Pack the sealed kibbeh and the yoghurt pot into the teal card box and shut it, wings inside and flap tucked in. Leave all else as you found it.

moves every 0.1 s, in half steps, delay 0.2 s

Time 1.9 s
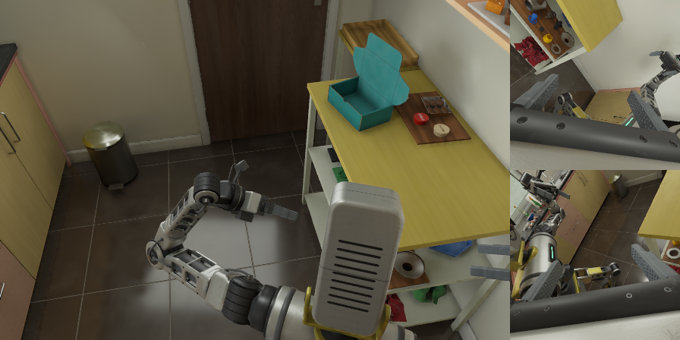C546 R617700367419543539556542571110e660734301 L511703404582556507548437438110e429735399

R500458500e500458500 L500458500e500460500
R500462500e500460500 L500460500e502462499
R500474500 L500472500e500474500
R500488500
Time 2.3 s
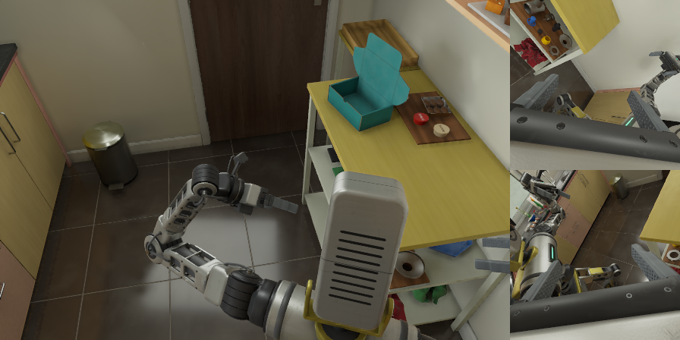C546 R617691367419543539557542571110e660725301 L511694404582556507548438438110e429726399

hold
hold
R500500500
hold
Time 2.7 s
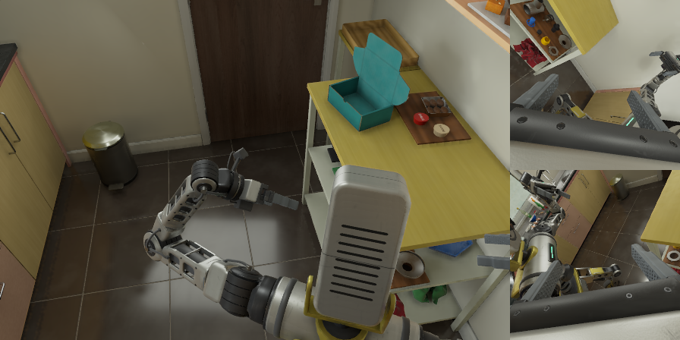C546 R617691367419543539557542571110e660724301 L511694404582556507548438438110e429725399

B501500502
B505500510
B511500524
B518501540
R499500504 B525501553
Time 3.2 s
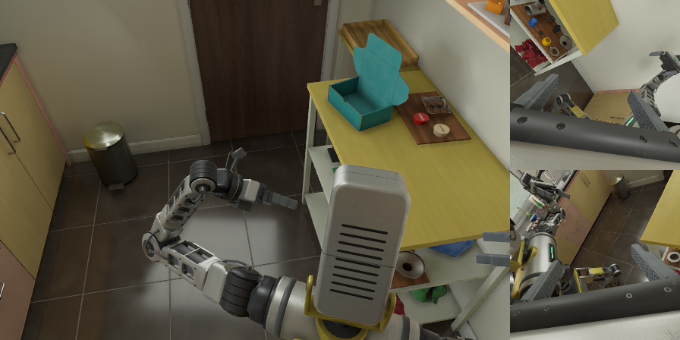C546 R616691372418543536554542573110e662724308 L509694405582556510550438440110e427725398

L498500500 B529502562
B531502568
B532502570
B531502568
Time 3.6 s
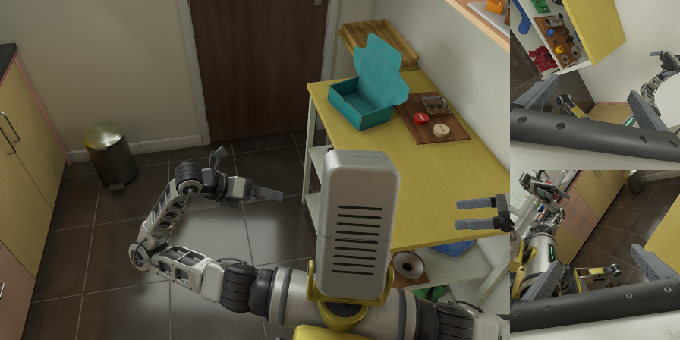C546 R609691398412543521540542582110e665724343 L497694411579556525560438450110e419725389

B529502563
B525501554
B519501542
B513500528
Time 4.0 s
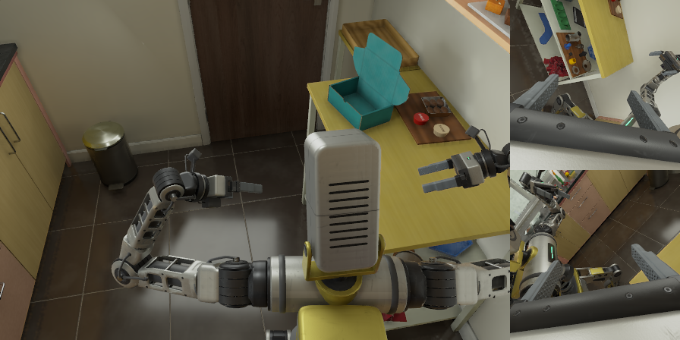C546 R596691424410543503523542588110e662723381 L484694416573556539569437463110e411725378

L500500498 B506500513
R503500496 L502500500
R503500496 B500500501
B501500503
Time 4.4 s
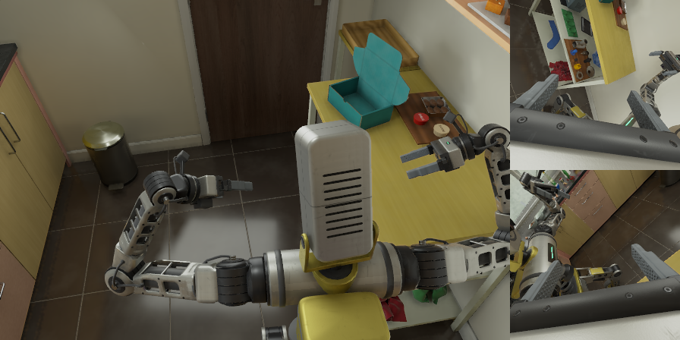C546 R592691430410543499519542589110e660724391 L481694416571556543570437466110e410725375

B502500505
B503500506
B504500508
B505500510
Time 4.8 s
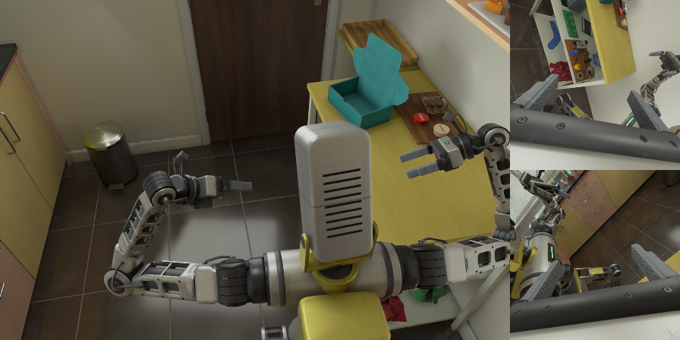C546 R591691432410543498518542589110e660724393 L480694416570556544571438467110e409725374

B505500511
B505500512
B506500512
B507500513
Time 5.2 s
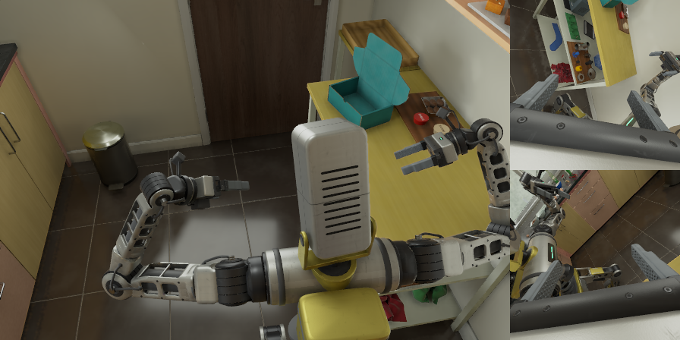C546 R588691435410543495515542590110e658724399 L477694416568556546572438470110e409725372

B507500515
B507500516
B507500516
B507500516
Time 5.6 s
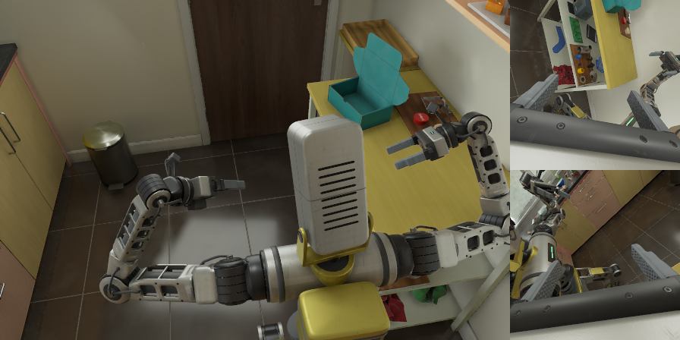C546 R584691441410543491511542590110e656724407 L474694417566556549573438473110e407725369

B508500517
B508500518
B508501518
B508501517
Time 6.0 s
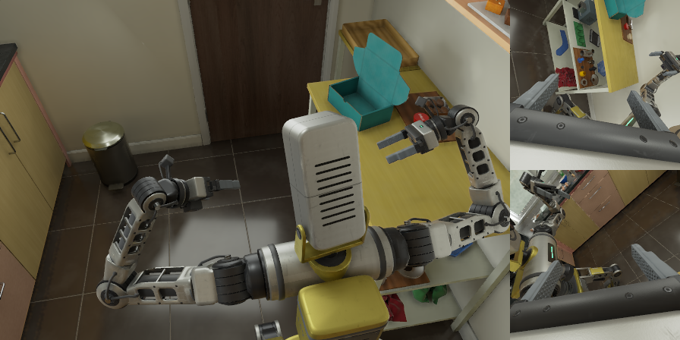C546 R579691446411543486506542591110e652724417 L471694417564556553575438477110e406725366

B508500517
B508500517
B508500517
B508500516
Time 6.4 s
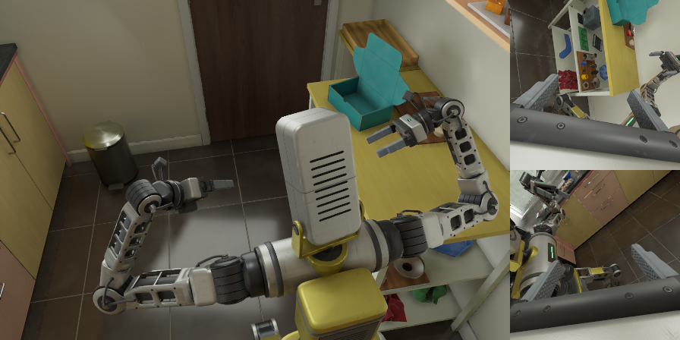C546 R573691453412543481501542591110e648724426 L466694417560556557576438481110e405725362

B507500515
B506500515
B506500514
B506500513
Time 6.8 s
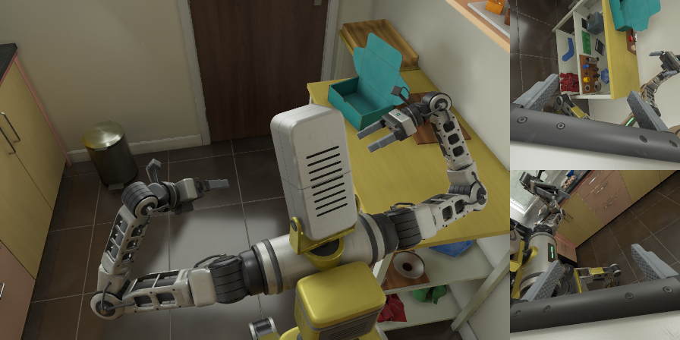C546 R568691457413543477497542591110e644724435 L464694416558556559576438484110e405725359

B506500512
B505500511
B504500509
B504500508
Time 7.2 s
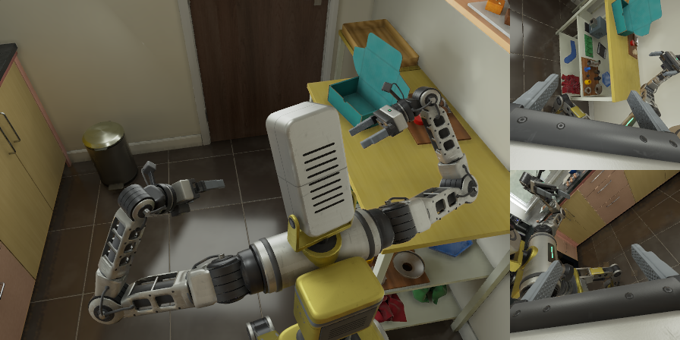C546 R564691461414543473493542591110e641724441 L461694416556556561577438487110e404725357

B503500506
B502500505
B502500504
hold
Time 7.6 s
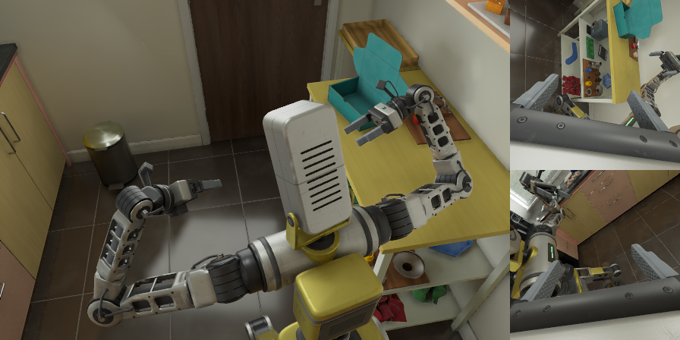C546 R562691462414543472491542591110e639724444 L459694416554556562577438489110e404725355

hold
hold
hold
hold
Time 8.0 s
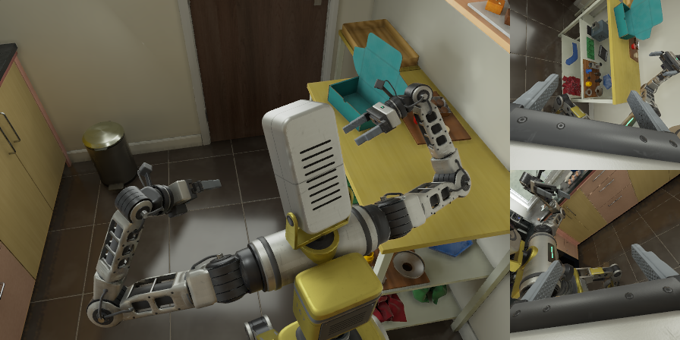C546 R561691463414543472491542590110e638724445 L459694416554556562577438489110e404725355

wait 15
E502503
E510514
E519527
E521529
hold
hold
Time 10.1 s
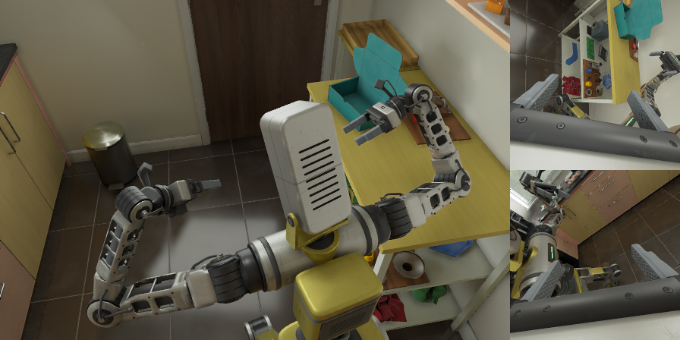C546 R561691463414543472491542590110e638724445 L459694416554556562577438489110e404725355

hold
hold
hold
hold
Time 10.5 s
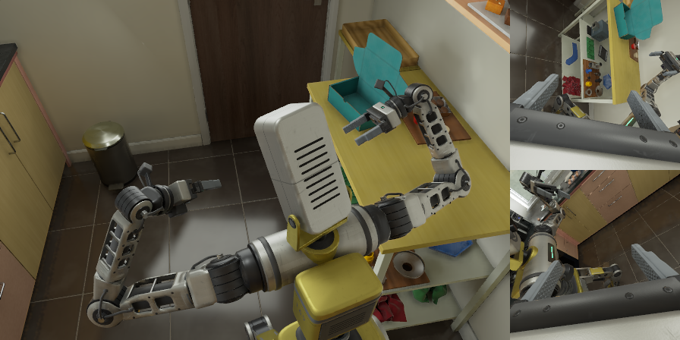C546 R561691463414543472491542590110e638724445 L459694416554556562577438489110e404725355

hold
B500500503
B500500513
B500500527
L498500499 B500500542
R497500500 B500500554
B500500564
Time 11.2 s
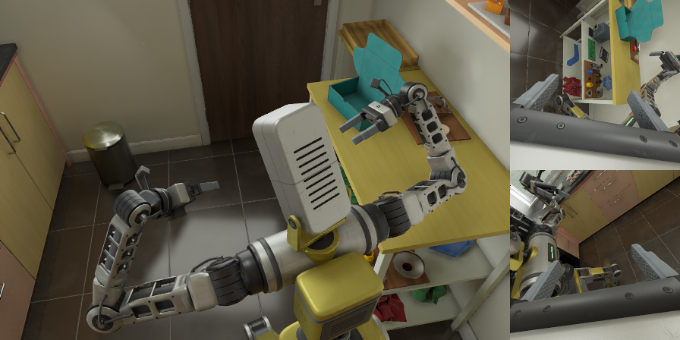C546 R556691464416543467486542590110e632724453 L457694412551556565578438493110e405725345

B500500569
B500500571
B500500569
B500500564
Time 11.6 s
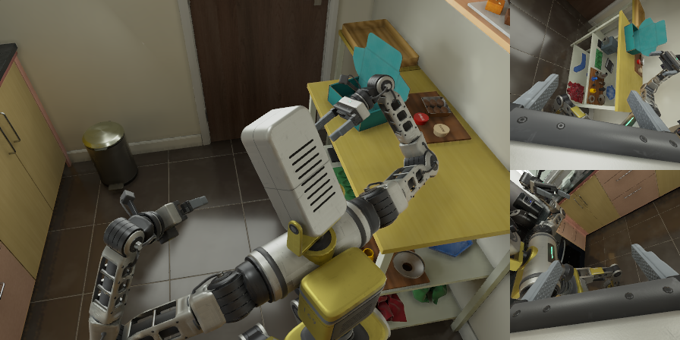C546 R534691467426543449466542584110e613724472 L449694394535556575577437511110e413725320

B500500556
B500500545
B500500531
B500500516
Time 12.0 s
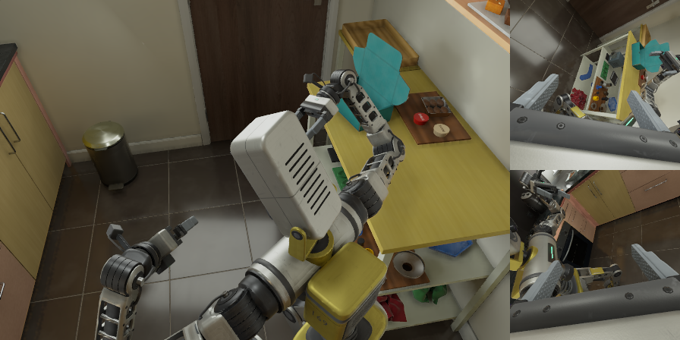C546 R519691466435543438453542578110e594724484 L447694380522556580575437523110e424725300

R503500501 L501500502 B502500503
B506500496
B513500493
B520500490
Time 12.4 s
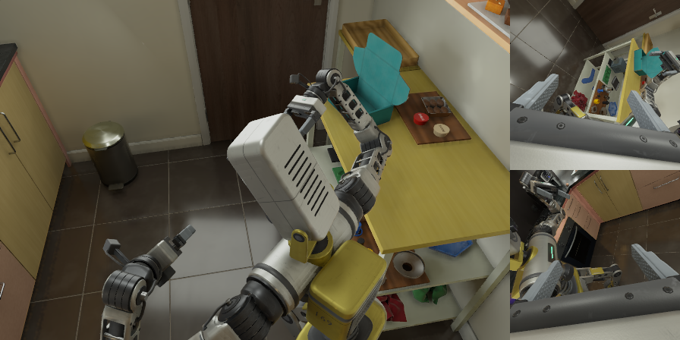C546 R515691466437543435450541576110e591724486 L446694377519556581574438526110e424725298

B526500487
B532499485
B538499482
B544499479
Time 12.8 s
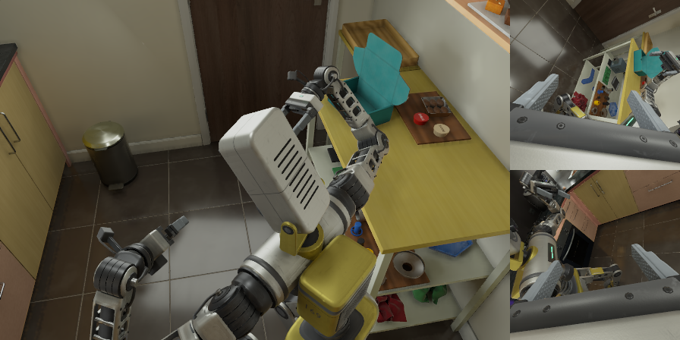C546 R510691474435543438453542578110e587724491 L438694388522556580575438523110e414725310

B548499477
B553499475
B557499473
B561498470
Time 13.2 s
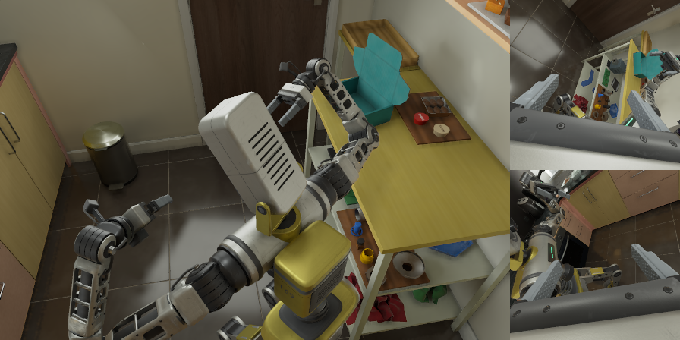C546 R503691487431543442458542581110e580724501 L426694406527556578576438519110e395725332

B564498469
B567498468
B569498467
B571498466
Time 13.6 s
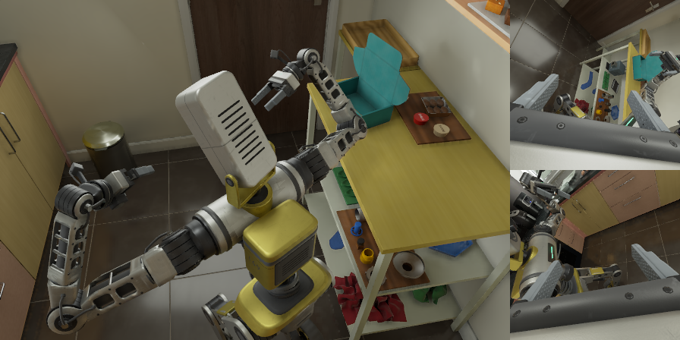C546 R493691511425543449467542585110e572724516 L408694438535556575577438511110e371725365

L501500501 B572498465
B572498465
B572497465
R503500500 B571497465
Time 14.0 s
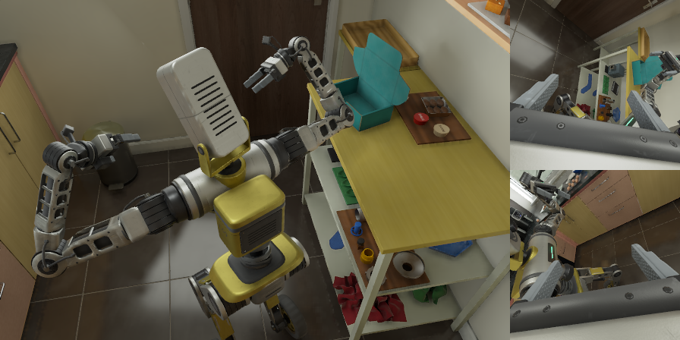C546 R486691533421543457475542587110e564724532 L395694469542556571578437503110e349725404

B570498466
B568498467
B566498468
R500500500 B563498470
